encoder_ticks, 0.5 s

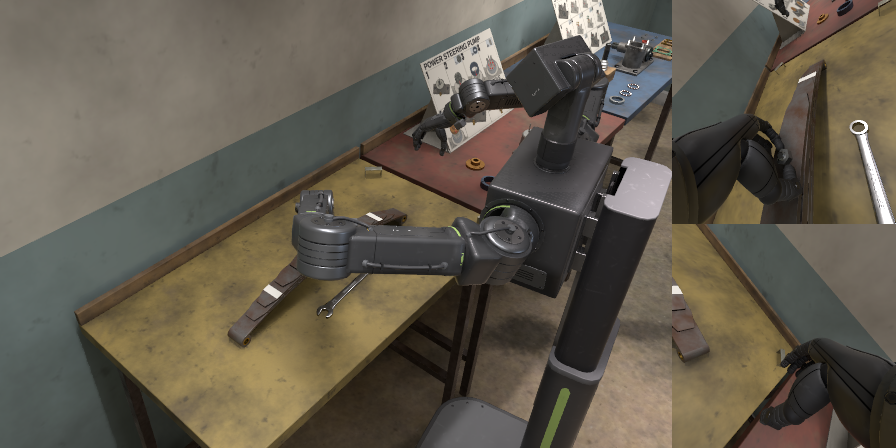R joints 120 91 -120 131 66 -60 41, 433 -327 162, 0 0 -100, 99 10 0, 58, tips 12 4 105, 18 75 105, 4 74 105, -10 75 102, -23 76 91. L joints 106 46 -122 109 97 -31 -4, 495 107 100, 0 2 -100, -47 88 2, 13, tips 15 -22 90, 16 -57 90, 6 -38 53, -8 -34 48, -18 -34 43. Torso joints 741. Base. Camera -122 1064 1038, 42 -67 -61, -85 -53 1
3408,3079,685,3543,2800,1361,2518,58,12,4,105,18,75,105,4,74,105,-10,75,102,-23,76,91,3254,2568,658,3289,3146,1693,2001,13,15,-22,90,16,-57,90,6,-38,53,-8,-34,48,-18,-34,43,741,0,0,2048

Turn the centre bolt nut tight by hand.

3411,3078,688,3541,2805,1358,2515,58,13,4,105,18,75,105,4,74,105,-10,75,102,-23,77,92,3184,2500,760,3426,2606,1251,3117,13,15,-22,90,14,-58,92,6,-37,58,-8,-34,52,-18,-34,47,739,0,0,2048
